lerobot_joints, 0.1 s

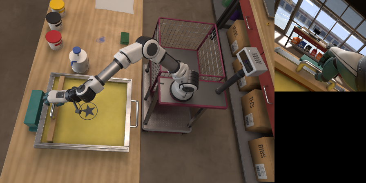R joints -79 -47 -124 77 -100 45 79, 508 -890 1095, 0 -37 -93, 0 -93 37, 29, tips 15 24 125, 21 67 126, 4 69 125, -12 69 122. Camera 857 -573 2120, -41 11 -91, -3 99 13
{"j1.pos": -79.4, "j2.pos": -47.4, "j3.pos": -124.1, "j4.pos": 77.0, "j5.pos": -99.5, "j6.pos": 45.1, "j7.pos": 79.3, "grip.pos": 30, "thumb_x.pos": 15.0, "thumb_y.pos": 24.2, "thumb_z.pos": 124.7, "index_x.pos": 20.9, "index_y.pos": 67.3, "index_z.pos": 125.6, "middle_x.pos": 4.1, "middle_y.pos": 68.5, "middle_z.pos": 125.3, "ring_x.pos": -12.4, "ring_y.pos": 68.8, "ring_z.pos": 121.8}

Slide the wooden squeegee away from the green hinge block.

{"j1.pos": -79.6, "j2.pos": -48.0, "j3.pos": -124.4, "j4.pos": 77.0, "j5.pos": -100.5, "j6.pos": 44.8, "j7.pos": 80.1, "grip.pos": 20, "thumb_x.pos": 15.0, "thumb_y.pos": 29.2, "thumb_z.pos": 124.7, "index_x.pos": 21.0, "index_y.pos": 61.3, "index_z.pos": 125.6, "middle_x.pos": 4.1, "middle_y.pos": 63.5, "middle_z.pos": 125.3, "ring_x.pos": -12.4, "ring_y.pos": 62.8, "ring_z.pos": 121.8}
